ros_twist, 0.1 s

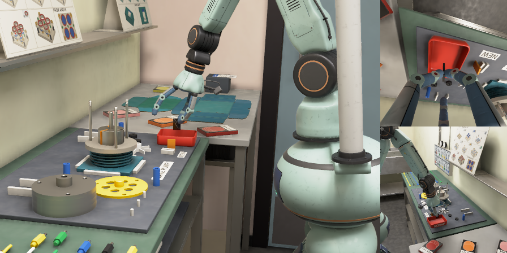R 382 -137 89, 26 5 -97, 24 96 11, 47, tips 0 -8 147, 8 5 147, -66 38 147. Base. Camera 67 1431 465, 17 -95 -24, -98 -18 3

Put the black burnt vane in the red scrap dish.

twist: {linear: {x: 0.000, y: 0.000, z: -0.060}, angular: {x: 0.00, y: 0.00, z: 0.00}}
gripper: {position: 0.032}
thumb: {thumb_x: 0.000, thumb_y: 0.000, thumb_z: 0.000}
index: {index_x: 0.000, index_y: 0.000, index_z: 0.000}
middle: {middle_x: 0.000, middle_y: 0.000, middle_z: 0.000}
cmd_vel: {linear: {x: 0.000, y: 0.000}, angular: {z: 0.00}}
